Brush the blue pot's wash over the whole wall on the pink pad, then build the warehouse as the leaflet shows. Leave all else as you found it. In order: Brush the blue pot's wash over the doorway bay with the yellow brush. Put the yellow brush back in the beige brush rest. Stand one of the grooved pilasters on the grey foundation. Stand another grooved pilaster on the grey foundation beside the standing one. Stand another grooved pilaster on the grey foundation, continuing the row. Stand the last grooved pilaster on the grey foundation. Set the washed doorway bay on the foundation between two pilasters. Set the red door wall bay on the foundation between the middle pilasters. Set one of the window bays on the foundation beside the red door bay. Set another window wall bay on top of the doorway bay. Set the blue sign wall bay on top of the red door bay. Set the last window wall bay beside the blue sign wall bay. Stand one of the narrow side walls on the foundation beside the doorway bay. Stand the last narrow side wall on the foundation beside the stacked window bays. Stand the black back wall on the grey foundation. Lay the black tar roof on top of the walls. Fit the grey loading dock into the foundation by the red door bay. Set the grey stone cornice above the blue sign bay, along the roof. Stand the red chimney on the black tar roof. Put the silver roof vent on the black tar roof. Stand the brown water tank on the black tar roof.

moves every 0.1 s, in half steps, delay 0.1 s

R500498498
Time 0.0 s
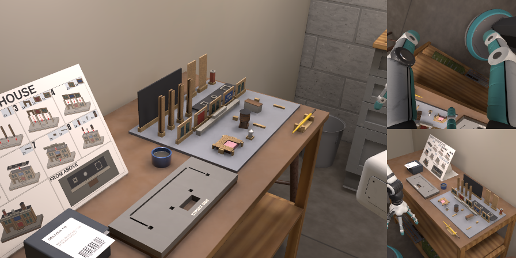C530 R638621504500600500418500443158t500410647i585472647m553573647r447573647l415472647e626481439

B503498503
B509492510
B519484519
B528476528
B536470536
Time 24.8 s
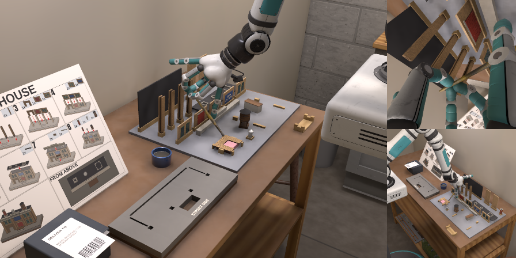C530 R497637549432572514463482409003t500492632i600468640m506508633r494508633l400467640e566498510

hold
R501498498
hold
R505498496m495494494r504496496
R523494485
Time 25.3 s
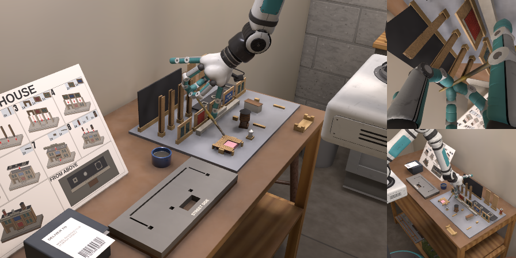C530 R498637548432572514463482409003t500492632i600468640m506508633r494508633l400467640e566498510

R541492471
R552498463
R548504465
R526508482
R506508499
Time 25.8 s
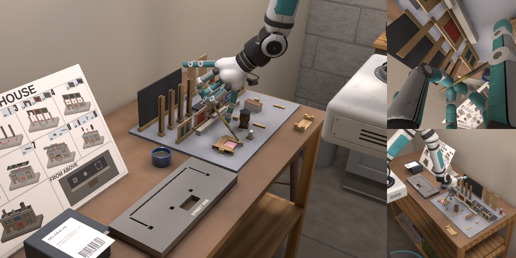C530 R508637541431571514463483409003t500492632i600468640m506508633r494508633l400467640e569495509

R496506505
R492502507
R485498511
R477498515
R470498518
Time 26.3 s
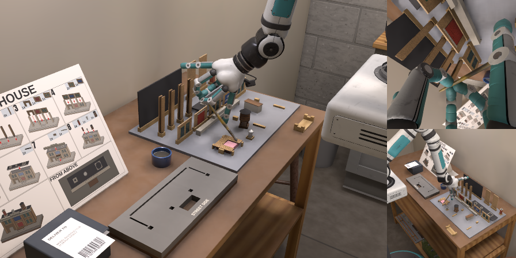C530 R504638544432572514463482409003t500492632i600468640m506508633r494508633l400467640e567497510

R470498518
R471498519
R474496518
R487492508
R501490496
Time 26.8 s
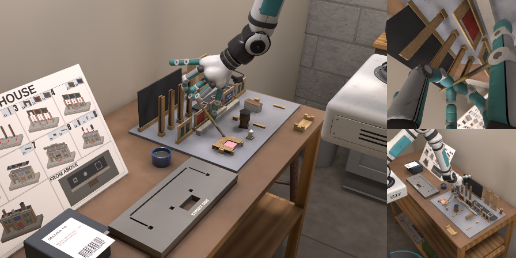C530 R496638548432572514463482409003t500492632i600468640m506508633r494508633l400467640e565499510

R516492482
R523496475
R515502483
R501506498
R495506504
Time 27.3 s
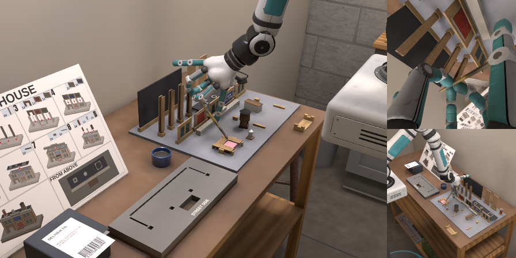C530 R499638545432572514463482409003t500492632i600468640m506508633r494508633l400467640e565498509

R492502507
R487498511
R485496511t500507495r504496497
R492494504
R502490497
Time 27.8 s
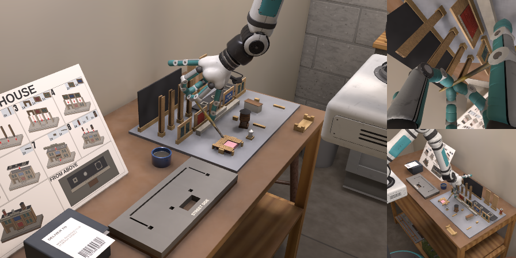C530 R496638547432572514463482409003t500492632i600468640m506508633r494508633l400467640e564499509

R517492483
R523496475
R513502485
R501506498
R496506505
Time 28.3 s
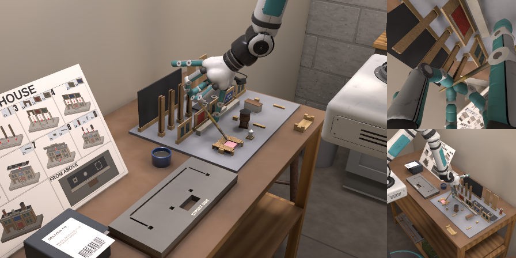C530 R499637543432572514463483409003t500492632i600468640m506508633r494508633l400467640e565497508

R494502505
R487498511
R482496511
R491494506
R504490495
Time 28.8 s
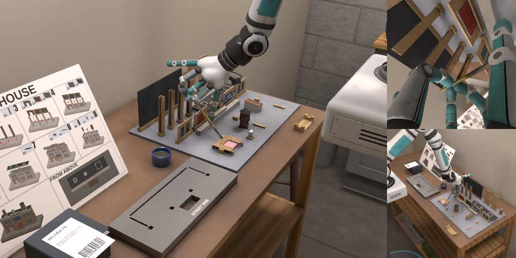C530 R495638546432572514463482409003t500492632i600468640m506508633r494508633l400467640e564499509

R517490483
R523496475
R513502485
R501506498
R496506505
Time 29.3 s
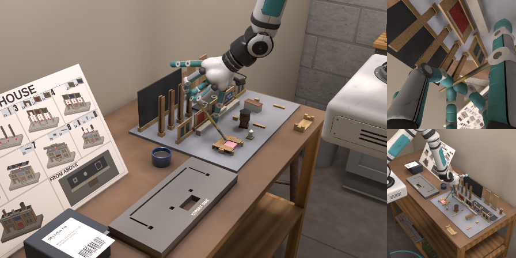C530 R498638542432572514463483409003t500492632i600468640m506508633r494508633l400467640e564497508

R494504505
R486498509
R482496511
R491492506
R502490497
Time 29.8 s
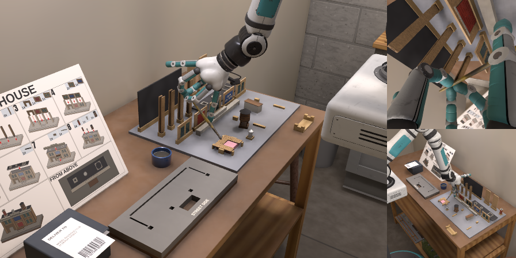C530 R494638545432572514463482409003t500492632i600468640m506508633r494508633l400467640e563498508

R505490496
hold
hold
hold
R486488485
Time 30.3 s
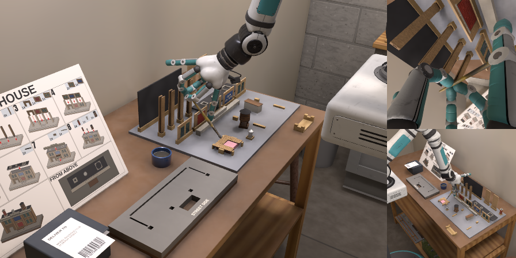C530 R495637544432572514463482409003t500492632i600468640m506508633r494508633l400467640e564498507

R469476468500500503500
R449468451501498506500
R434466442501494508500
R423468439502494511500
R421474439501494513500
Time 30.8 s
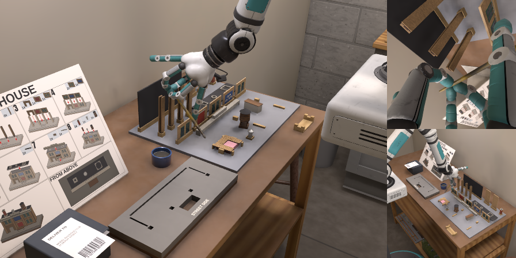C530 R479629531427567513467481408003t500492632i600468640m506508633r494508633l400467640e559494498

R419482441499494514500
R421490445501494513500
R438502457500496510500
R457506471
R481504486500498503500
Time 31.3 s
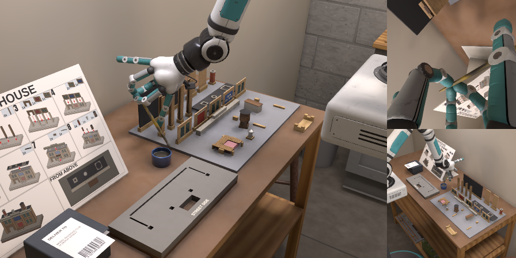C530 R460628518421560510472479406003t500492632i600468640m506508633r494508633l400467640e549499491

hold
hold
hold
R503508500
R503520500
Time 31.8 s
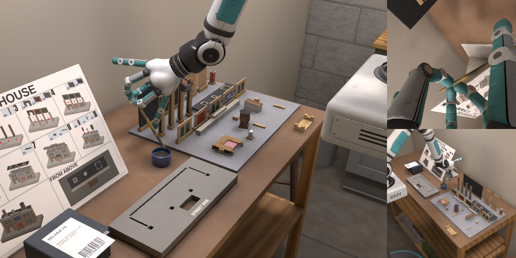C530 R459629518421560509473479406003t500492632i600468640m506508633r494508633l400467640e549500491

R503526502
R503528502
R504526501
R503520500
R503510500
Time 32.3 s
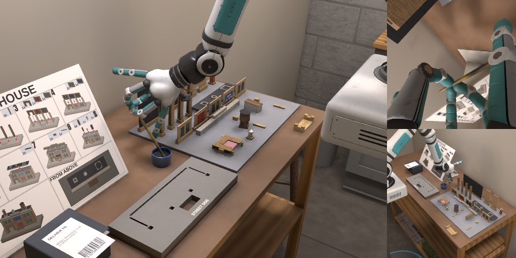C530 R459636518421560509473479406003t500492632i600468640m506508633r494508633l400467640e545505493

hold
hold
R502494501
R502482501
R503468502
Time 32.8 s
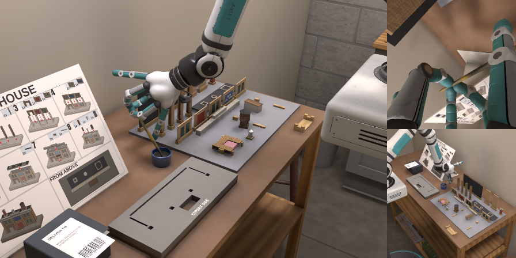C530 R459636518421560509473479406003t500492632i600468640m506508633r494508633l400467640e545504493

R504462501
R507464500
R528470506500502497500
R554480515499502494500
R579494521499504492500
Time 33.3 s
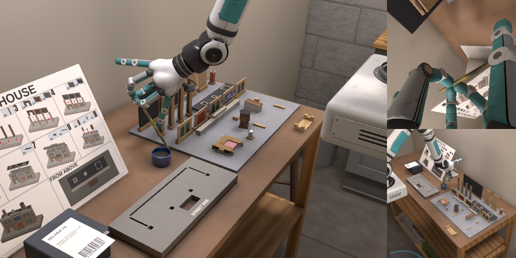C530 R465628519422562510472479406003t500492632i600468640m506508633r494508633l400467640e552497491

R594504524498506489500
R600510526499506487500
R601516524499506487500
R597520524498506489500
R589522523499504492500
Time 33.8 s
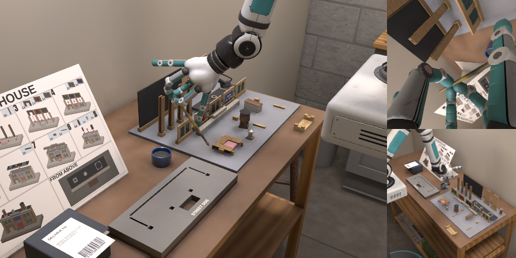C530 R491631526430570513464482408003t500492632i600468640m506508633r494508633l400467640e562492496

R571520518499502494500
R551516512
R525508506
hold
hold
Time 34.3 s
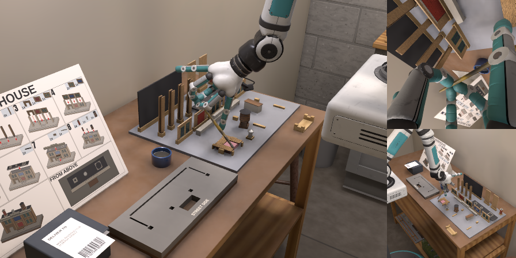C530 R502635529431572514463482409003t500492632i600468640m506508633r494508633l400467640e565492501

hold
R495510506
R489520512m494495494r503496497
R489516512
R490506510
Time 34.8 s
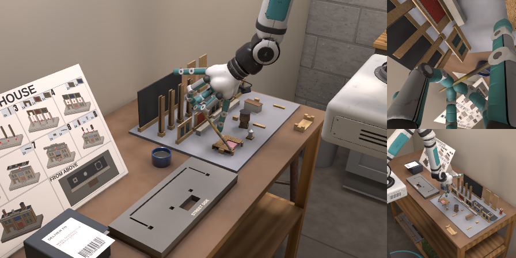C530 R500638531432572514463482409003t500492632i600468640m506508633r494508633l400467640e563495503

R485500511
R477498515
R471498519
R469498519
R471498519
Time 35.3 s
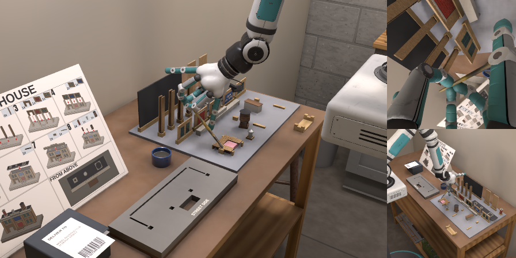C530 R493639535432572514463482409003t500492632i600468640m506509633r494508633l400467640e560497504

R475496517
R487490508
R505486496
R529488484
R548490475
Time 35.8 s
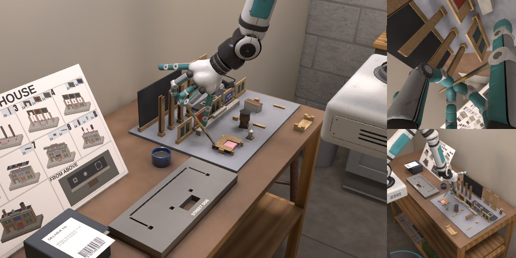C530 R492637535432572514463482409003t500492632i600468640m506509633r494508633l400467640e561496503

R557498473
R552502476
R529508487
R507508500
R495508506
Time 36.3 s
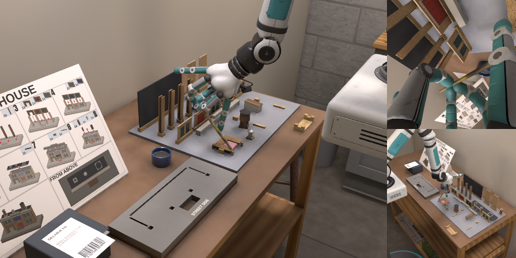C530 R501638531431571514463482409003t500492632i600468640m506509633r494508633l400467640e563495503

R491504508
R485500511
R475498517
R471498519
R469498519
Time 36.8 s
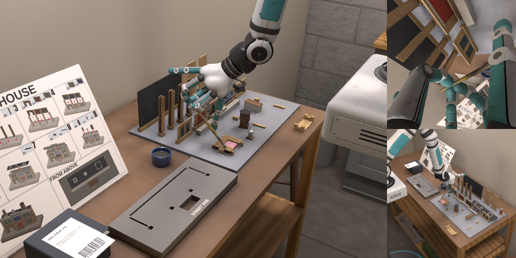C530 R495639535432572514463482409003t500492632i600468640m506509633r494508633l400467640e561497504

R470498518
R474496515
R490490507
R505486496
R529486484
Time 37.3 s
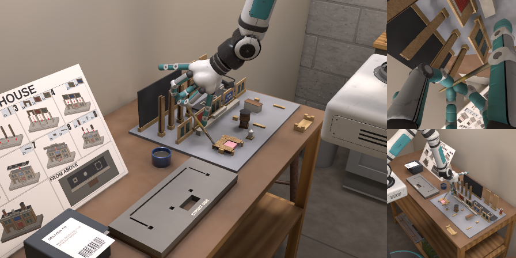C530 R490637537432572514463482409003t500492632i600468640m506509633r494508633l400467640e560497504

R548490478
R557498473
R553504475
R529508487
R506508502
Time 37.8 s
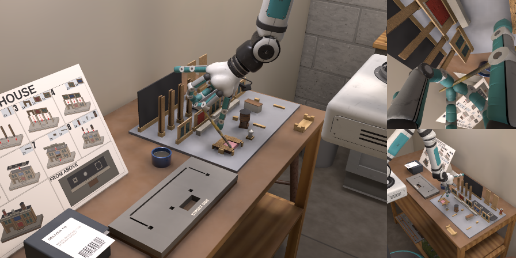C530 R502637532432572514463482409003t500492632i600468640m506509633r494508633l400467640e564494503

R495508506
R492504507
R485500511
R475498517
R470498518
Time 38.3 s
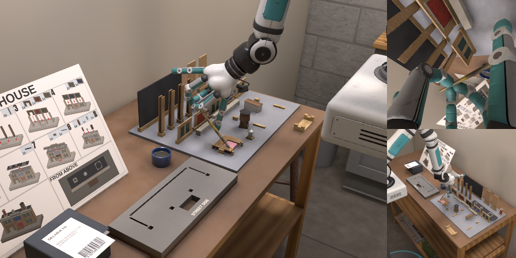C530 R498639535432572514463482409003t500492632i600468640m506509633r494508633l400467640e562496505

R470498518
R471498519
R474496518
R487492508
R501486498
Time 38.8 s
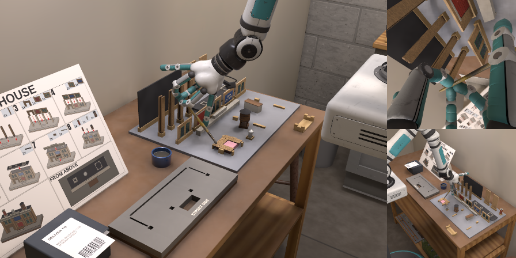C530 R490638539432572514463482409003t500492632i600468640m506509633r494508633l400467640e560498505

R506488495
hold
hold
hold
R525496489
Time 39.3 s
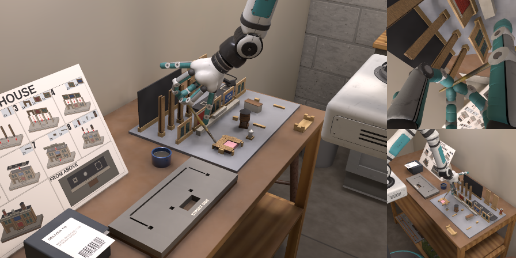C530 R491637538432572514463482409003t500492632i600468640m506509633r494508633l400467640e561497504

R549494477
R558496471
R553502475
R531508488
R504508501
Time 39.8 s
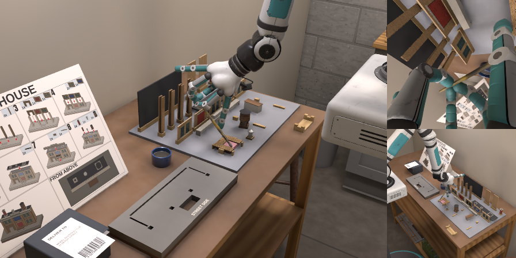C530 R503637533431571514463482409003t500492632i600468640m506509633r494508633l400467640e565494504

R494508505
R492504507
R485500511
R475498517
R471498519
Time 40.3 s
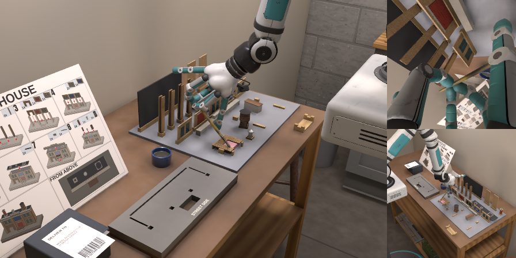C530 R498639536432572514463482409003t500492632i600468640m506509633r494508633l400467640e563497505

R471498519
R470498518
R473496517
R487492508
R505488496
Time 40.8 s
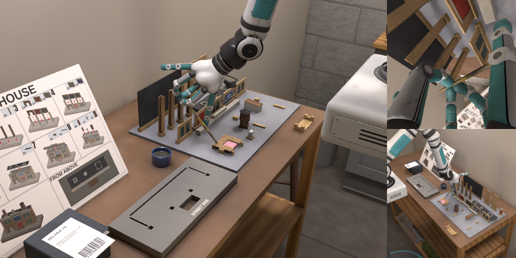C530 R491638540432572514463482409003t500492632i600468640m506509633r494508633l400467640e561498505

R524488491
R533494492
R523502499
R505508504
R494508505
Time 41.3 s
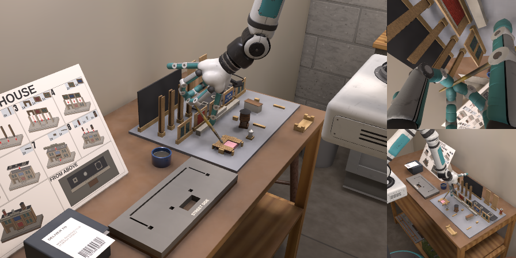C530 R495638539432572514463482409003t500492632i600468640m506509633r494508633l400467640e563497506

R491504506
R488500509
R485496511
R491492506
R505488496
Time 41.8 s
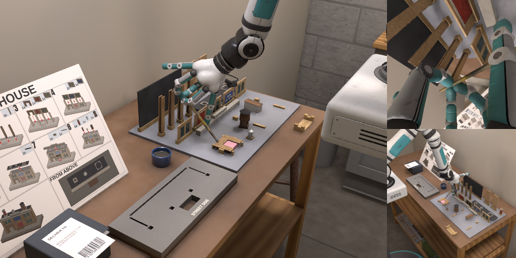C530 R492638541432572514463482409003t500492632i600468640m506509633r494508633l400467640e561498506

R523490492
R533496492
R522502497
R505506504
R494506508
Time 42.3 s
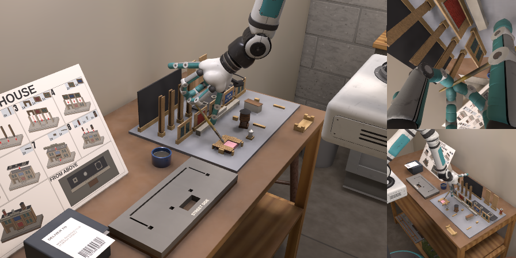C530 R496638540432572514463482409003t500492632i600468640m506509633r494508633l400467640e563497506

R492504507
R487500508
R482498511
R491492506
R505488496
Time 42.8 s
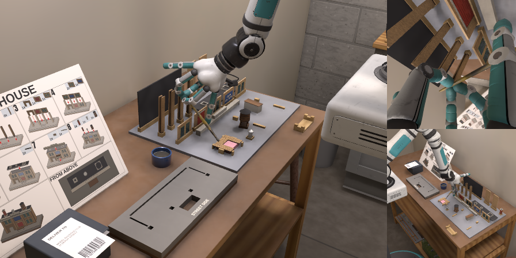C530 R493638542432572514463482409003t500492632i600468640m506509633r494508633l400467640e562498507

R523488489
R533494489
R522502497
R506508505
R494508508
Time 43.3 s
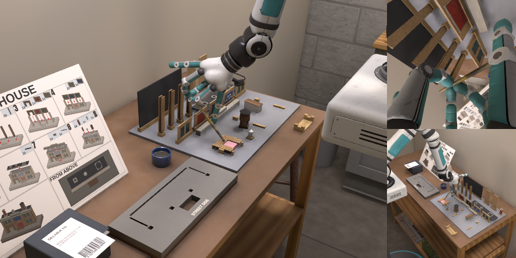C530 R497637541432572514463482409003t500492632i600468640m506509633r494508633l400467640e564497507

R491504506
R487500508
R483496513
R491492506
R501488498
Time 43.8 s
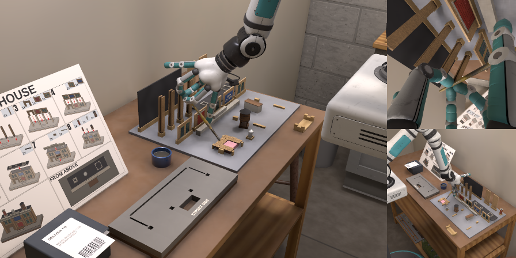C530 R493638543432572514463482409003t500492632i600468640m506509633r494508633l400467640e562498507

R500484500
R494486505
R494492505
hold
hold
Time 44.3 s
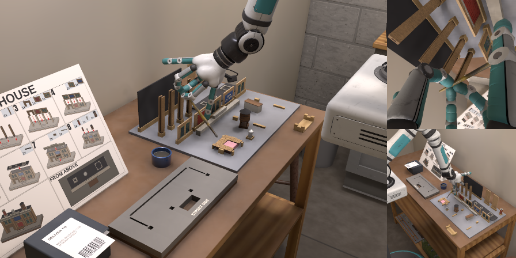C530 R492636544432572514463482409003t500492632i600468640m506509633r494508633l400467640e563497506

hold
hold
hold
Rt500506495m495494494r505496497
hold
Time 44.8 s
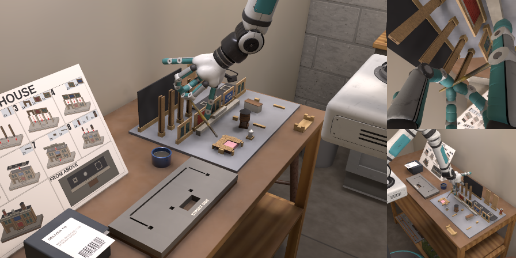C530 R492636544432572514463482409003t500492632i600468640m506509633r494508633l400467640e563497506

hold
R490488483
R475476467500498503500
R457468451502496507500
R441468442500496510500
